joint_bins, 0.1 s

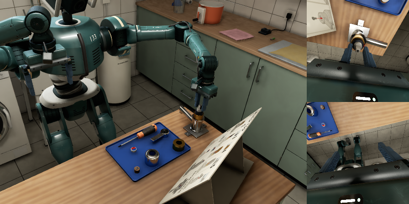R joints 127 51 -89 111 -57 108 -114, 351 -207 366, 0 0 -100, 0 -100 0, 110. L joints 99 60 -102 88 -84 85 -63, 498 364 138, 1 -2 -100, -100 0 -1, 30. Torso joints 407. Base. Camera 1101 -419 821, -63 53 -57, 62 78 5

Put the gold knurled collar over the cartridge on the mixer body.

128 128 128 128 128 128 128 255 128 128 128 128 128 128 128 70 128 128 128 128
